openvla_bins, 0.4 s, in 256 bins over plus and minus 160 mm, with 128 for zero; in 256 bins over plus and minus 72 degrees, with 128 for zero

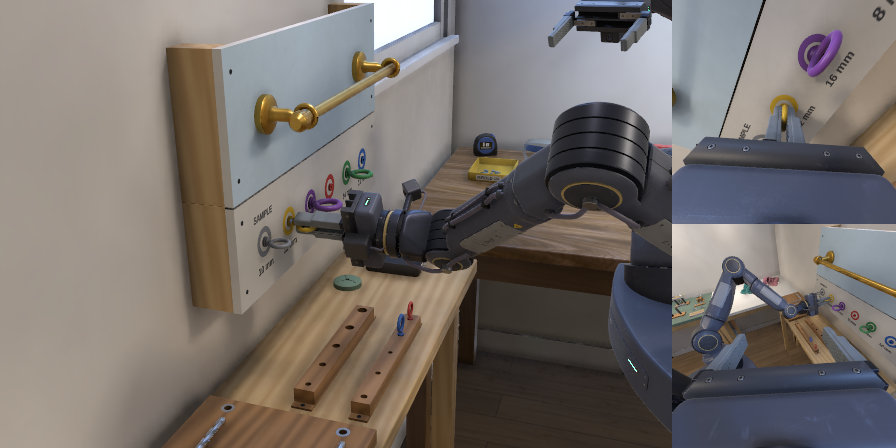R 409 -297 1235, -59 60 -54, -76 -19 62, 110. L -47 -1 1138, -93 -10 34, 16 73 67, 6. Camera 638, -3 -93 -36

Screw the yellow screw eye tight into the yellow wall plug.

128 128 128 128 128 128 255 128 128 128 48 119 157 0
